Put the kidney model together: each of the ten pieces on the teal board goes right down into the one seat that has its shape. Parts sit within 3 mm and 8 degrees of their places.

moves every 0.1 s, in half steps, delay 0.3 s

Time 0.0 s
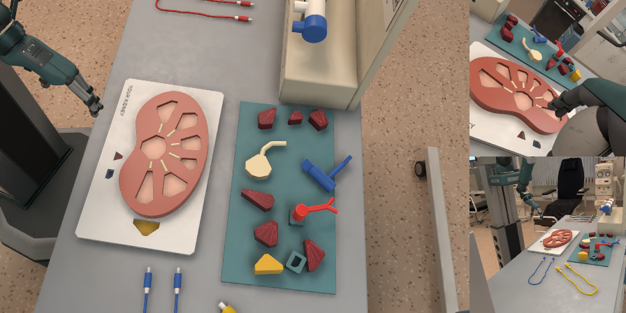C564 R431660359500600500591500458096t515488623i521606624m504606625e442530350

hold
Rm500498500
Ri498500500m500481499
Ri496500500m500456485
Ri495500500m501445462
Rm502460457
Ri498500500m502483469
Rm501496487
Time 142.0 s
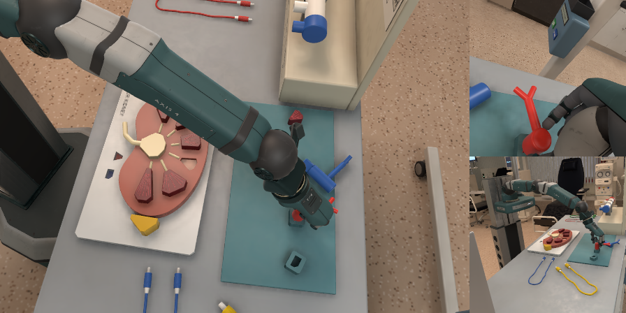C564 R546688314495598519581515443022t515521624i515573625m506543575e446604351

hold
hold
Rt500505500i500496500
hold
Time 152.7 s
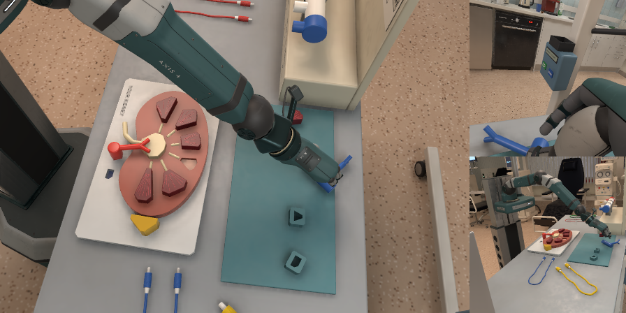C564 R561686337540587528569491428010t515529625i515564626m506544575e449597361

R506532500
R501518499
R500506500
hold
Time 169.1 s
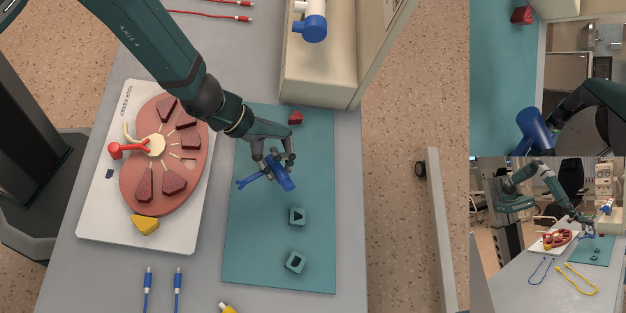C564 R535682333530576442591495541012t515528624i516566625m507544566e442571364

R520498494540528472500t501510497i501490497
R520498494540526472500m500500499
R517500494542526472500
R517500494542524472500
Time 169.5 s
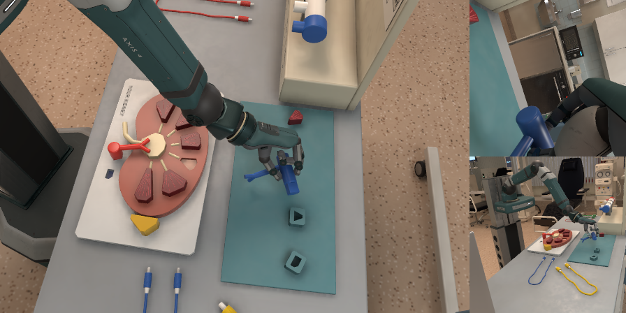C564 R539682333534584458594470515012t515528624i516565625m507545564e443575362

R518500493541522470500
R517502491541522470500
R517502491542520469500
R518502493545518469500
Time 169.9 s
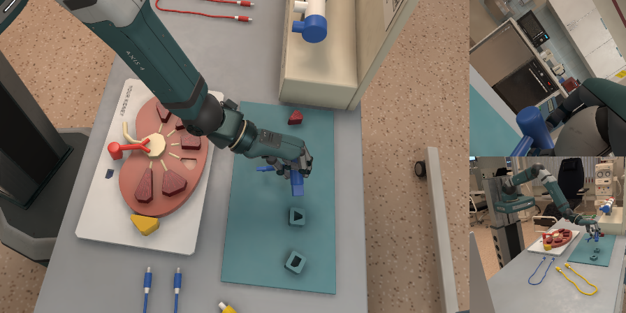C564 R544682332547586479585450483012t515528624i516564625m507545563e445581360

R517504494545516469500
R517502494544516470500
R516504493542514469500
R516506493541512470500
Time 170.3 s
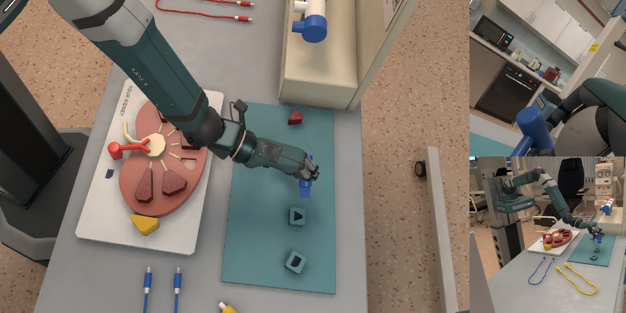C564 R548682331561579495571443458012t515528624i516564625m507545563e446586359

R511518494531508477500
R507528496520504486500
R501524499
Rt501508499i501495499
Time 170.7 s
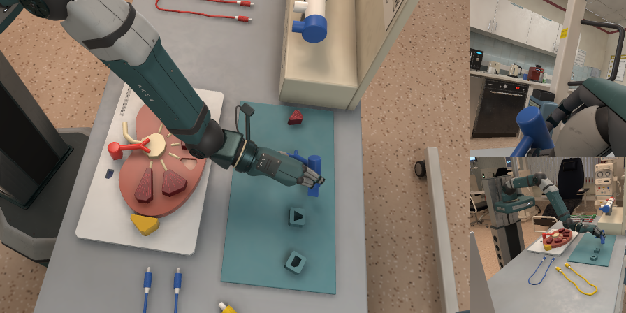C564 R552683331576564511554447434012t515528624i516564625m507545563e447594358

Rt501505500i500497500m500500501
Rt501505499m500499502
R501498499503500500500i500496499m500499503
R501498499511502503500
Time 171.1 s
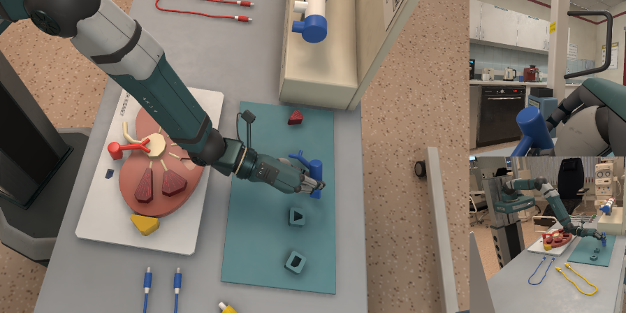C564 R553687331580558514549450429012t515528624i516565625m507545563e448600357

R501498496523504506500
R501498496535508510500
R500500497544510513500
R499498496547514513500i501495499m499500501
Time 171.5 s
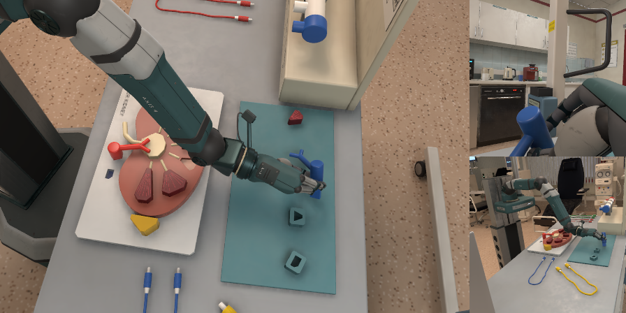C564 R553686331580558516549453427012t515528624i515566625m507544565e448600357

R499500496545516514500t501506499i501494499
R500498494541516513500t501507498i501493498m500500499
R500500497534514511500t501508498i501491498m500501498
R500508497521510507500t501509498
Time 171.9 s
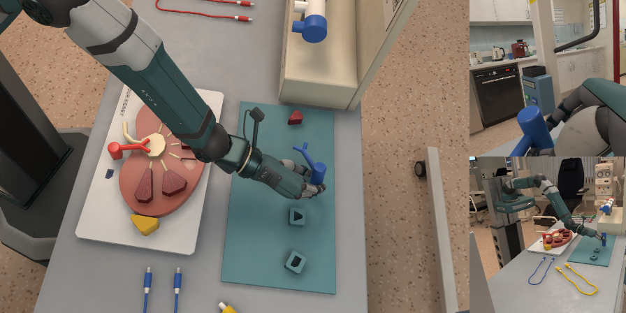C564 R553686331577558527546479414012t515528624i515566625m507544566e447595357

R499514499510504504500t501510498i501490498m500501498
R499518499504502501500t501507499i501493498
R500512500t501504500i501496499m500499500
R500508500t501504499m500499502
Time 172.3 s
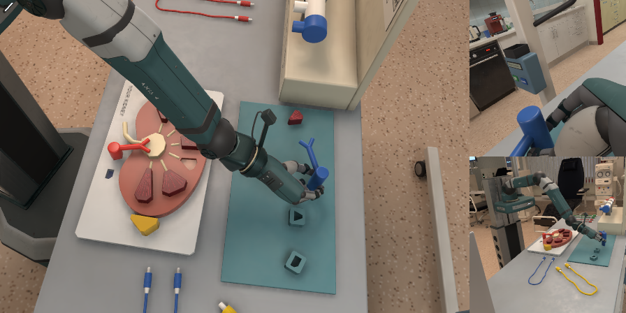C564 R553687330576556534538505408011t515528624i515565625m506545564e447593357

Ri500496499
Rm500500502
hold
hold
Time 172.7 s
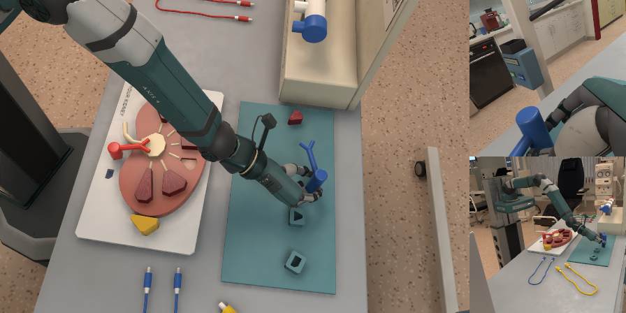C564 R553690330576556534537506407012t516528624i516565625m506544564e447594357

R500504500497500497500
R500508500494498494500
R500506500492496503500t500505499i501495499m500500501
R503502500489492517500t499507499i501494499
